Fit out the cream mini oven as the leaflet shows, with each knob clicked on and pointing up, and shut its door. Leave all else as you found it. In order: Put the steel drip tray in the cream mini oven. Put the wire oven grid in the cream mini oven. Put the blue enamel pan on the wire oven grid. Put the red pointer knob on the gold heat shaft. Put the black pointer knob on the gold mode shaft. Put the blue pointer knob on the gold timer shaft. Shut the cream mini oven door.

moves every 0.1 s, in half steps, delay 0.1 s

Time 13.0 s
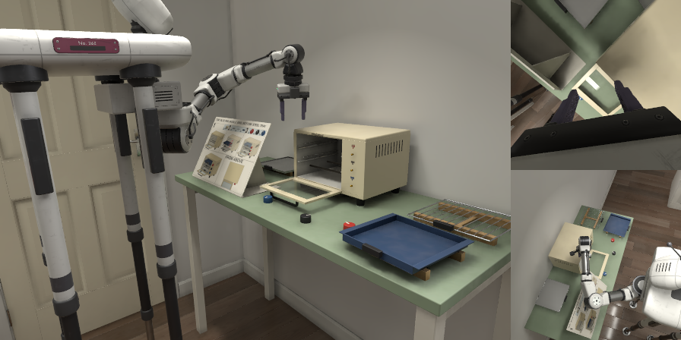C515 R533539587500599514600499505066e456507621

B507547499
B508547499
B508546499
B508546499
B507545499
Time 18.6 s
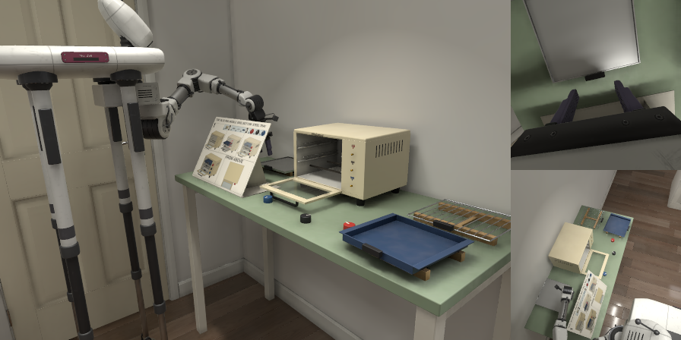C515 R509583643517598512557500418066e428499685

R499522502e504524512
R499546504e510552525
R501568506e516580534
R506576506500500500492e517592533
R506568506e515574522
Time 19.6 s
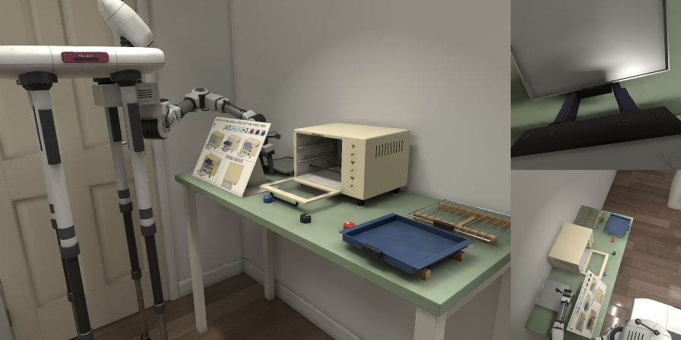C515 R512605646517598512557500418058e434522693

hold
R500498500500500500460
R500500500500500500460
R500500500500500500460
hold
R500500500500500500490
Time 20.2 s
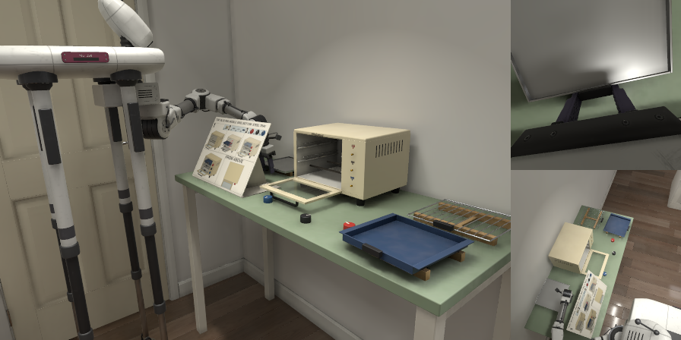C515 R512605646517598512557500418050e434522693

R500500500500500500490
R500500500500500500490
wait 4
R502474501501500498500
R499446502502500497500
R493422507503500495500
R481410511503500495500e458476509
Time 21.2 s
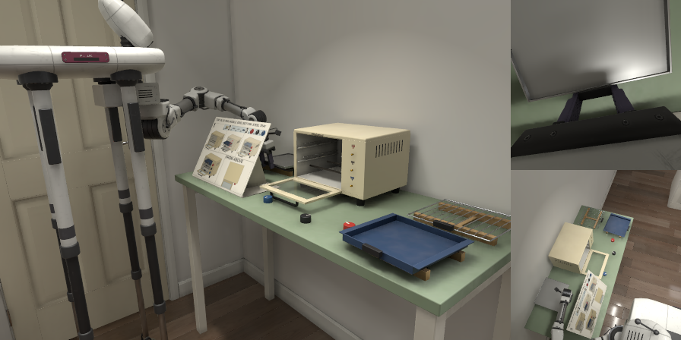C515 R512596647519597513557500418050e430517693

R468402520e444478513
R459404523e439490517
R455402521e442496515
R455402518e444486509
R453402517e450490508
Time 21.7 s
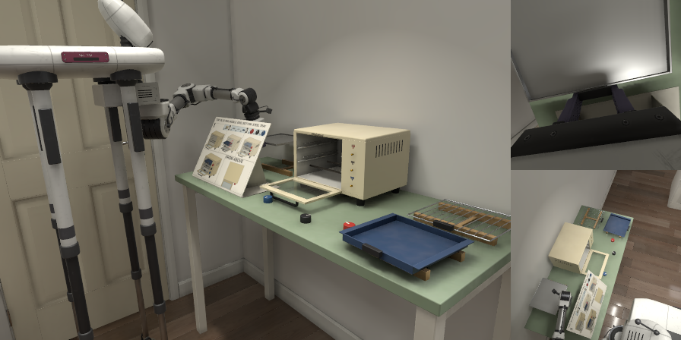C515 R502571652520597514557500418050e415514696

R453402517e457498508
R454402515e457490503
R454402515e458474494
R455402514e458468491
R459408511e463470490
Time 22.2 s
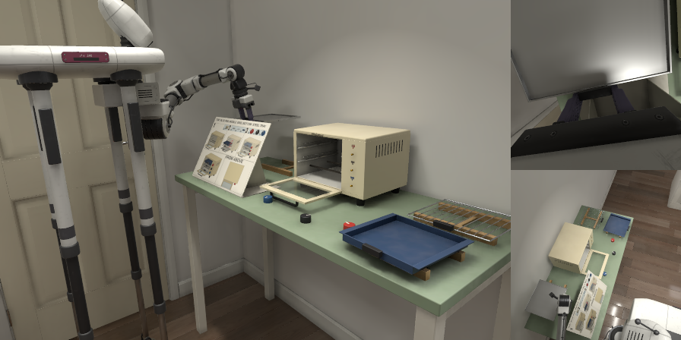C515 R489545656520597514557500418050e404510697

R467426510e472476491
R477448506e480482494
R488472504e488490497
hold
hold
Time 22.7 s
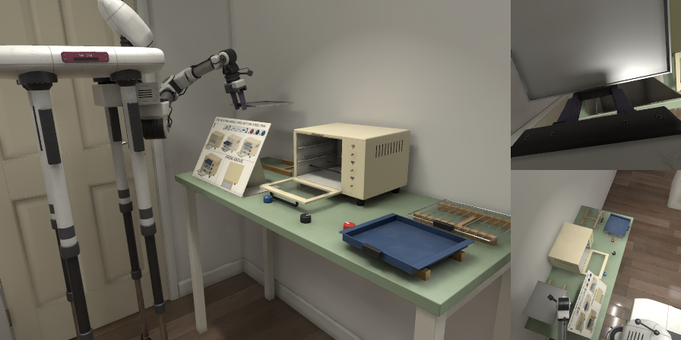C515 R484534658520597514557500418050e399506695

hold
hold
B499498500
R500498500501500498500 B498496500
B497493500
B497489500
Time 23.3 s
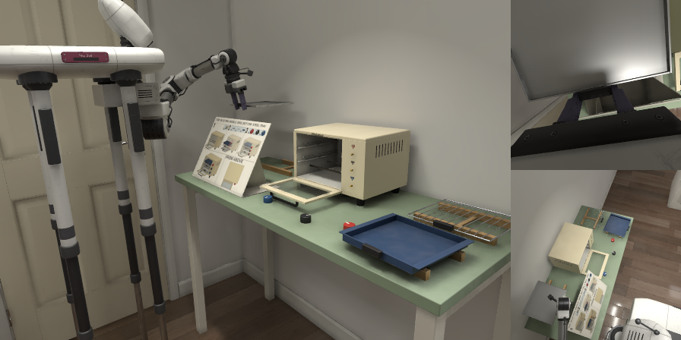C515 R484534657520597514557500418050e400506694

B496486500
B494483500
B493481500
B492478500
B491475500
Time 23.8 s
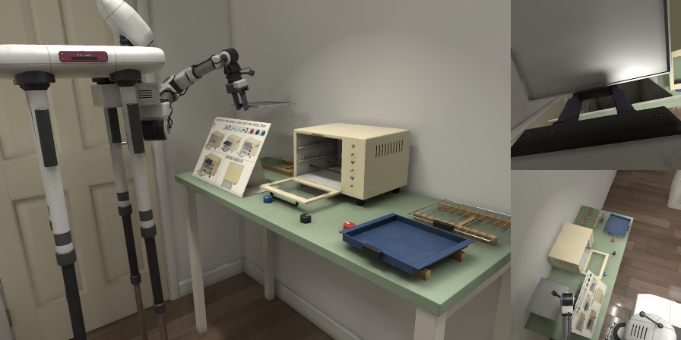C515 R487533648520597514557500418050e402506684

B490472500
B489469500
B488467500
B487465500
B487463500
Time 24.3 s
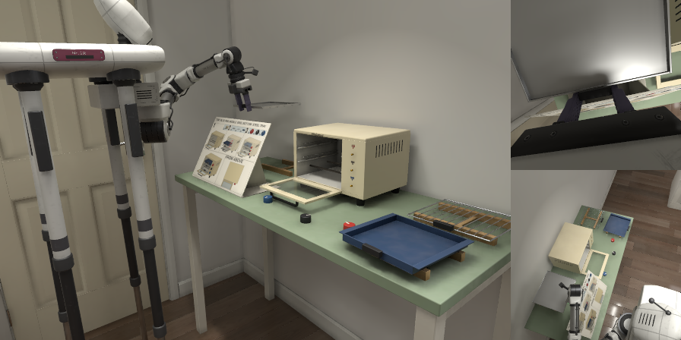C515 R491533632520597514557500418050e407506667

B486461500
B486460501
B485458501
B484457500
B484456500
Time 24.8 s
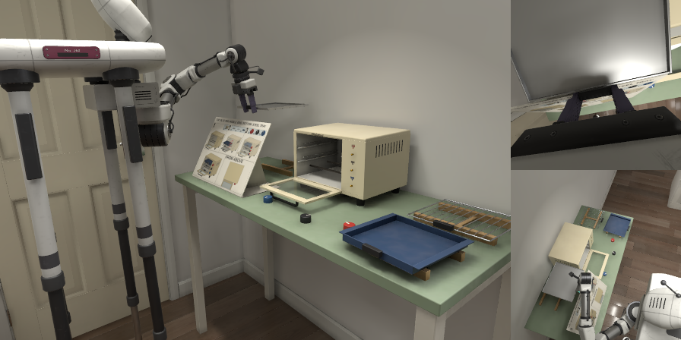C515 R496534611520597514557500418050e412506646

B484455500
B484453500
B483453500
B483453500
B483453500
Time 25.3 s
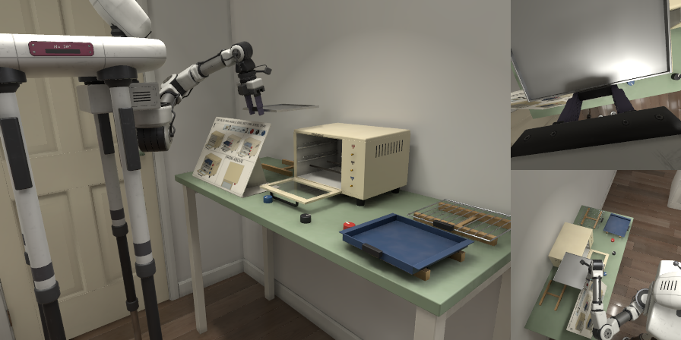C515 R503534586520597514557500418050e419506621

B483453500
B483453500
B483453500
B484454500
B484455500
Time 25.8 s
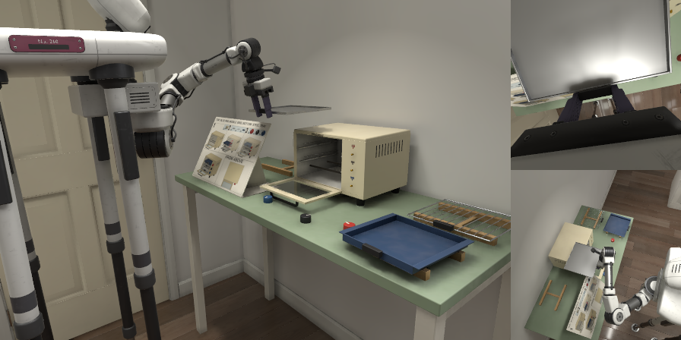C515 R510533561520597514557500418050e426506595

B484457500
B485458501
B486459501
B486461500
B486463500
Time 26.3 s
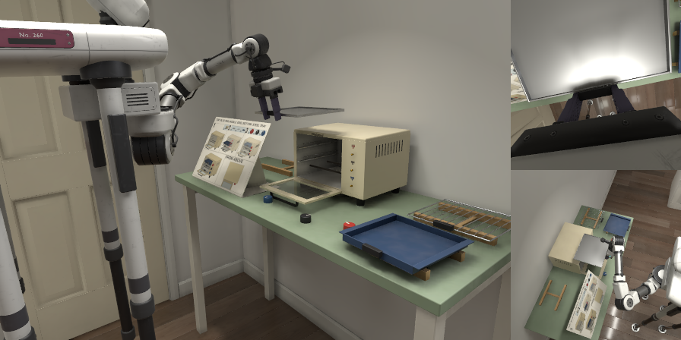C515 R516533538520597514557500418050e432506573

B487465500
B488467500
B489469500
B490471500
B491474500
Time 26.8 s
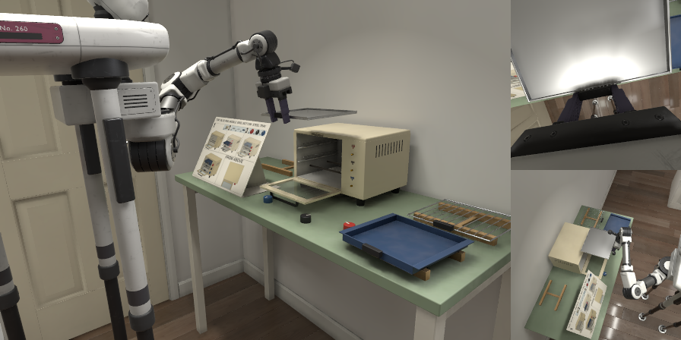C515 R521534520520597514557500418050e436506555

B492477500
B493480500
B494483500
B495486500
B496489500
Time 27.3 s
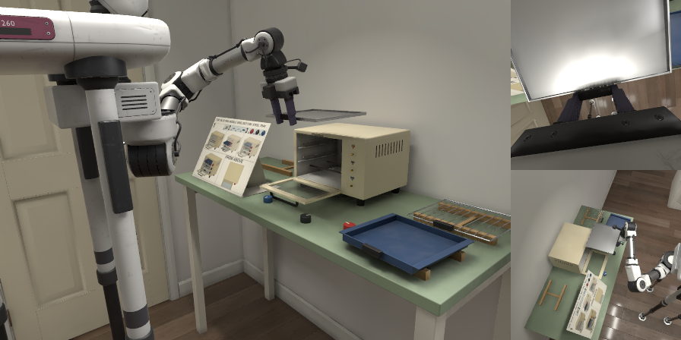C515 R524533509520597514557500418050e439506545

B497492500
B498495500
hold
hold
R498502503
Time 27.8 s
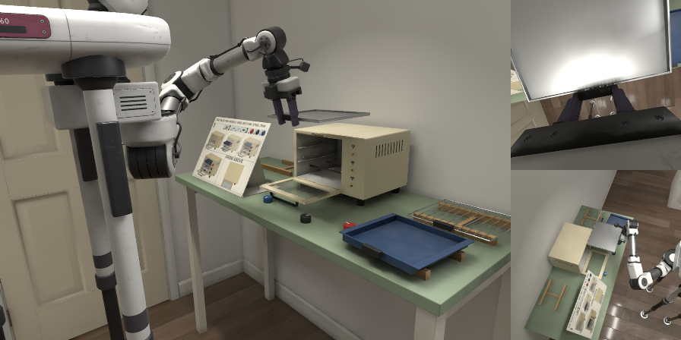C515 R525533506520597514557500418050e440506543

R491522511
R482546519500502500500
R472570532499504502500e459550518
R465584539499504502500e447560518
R461592544499504502500e440566515
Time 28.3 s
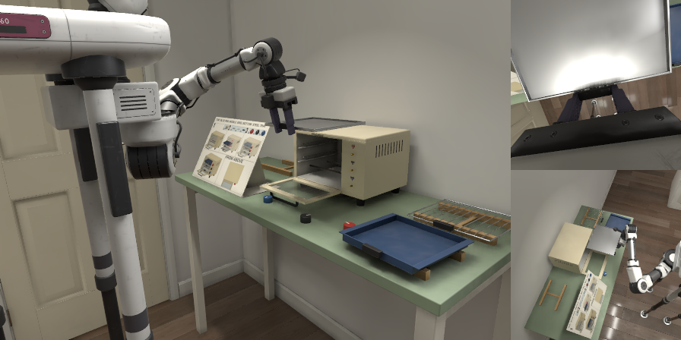C515 R520545511519597513556500417050e432516547

R461594544e438566510
R461594544499504502500e439566505
R460594543e441566499
R460594543500504500500e440566494
R460594543500504500500e438564488
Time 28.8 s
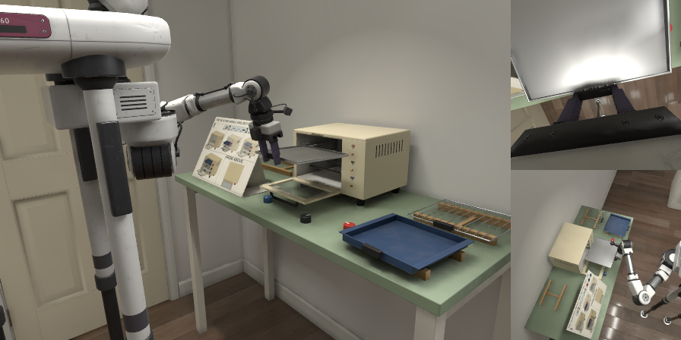C515 R510570522518598511553500415050e416534548

R462592542499504502500e442558486
R465586539501504503500
R472570532
R478550522500502500500
R490524512
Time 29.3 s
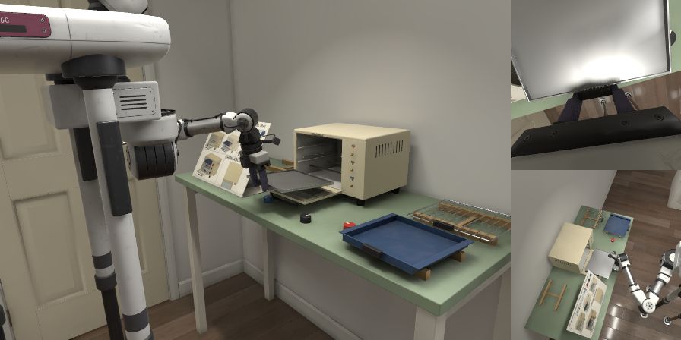C515 R502592532516598510550500413050e404547544

hold
hold
R500498500
R502500501
R508508506503500495500
R516516508506500492500
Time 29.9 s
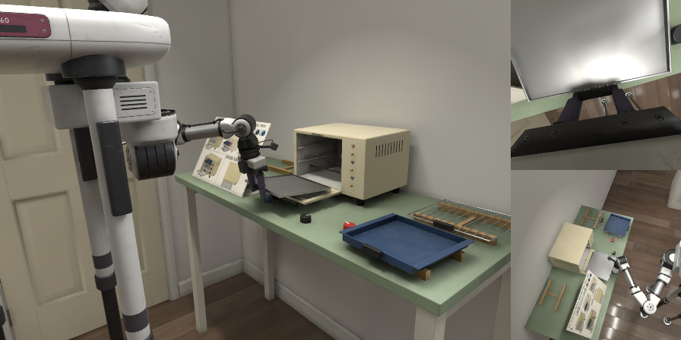C515 R501594533516598509550500413050e403548544

R519520508506498492500
R519516508504498493500
R518508512
R521502519502500497500
R521500523
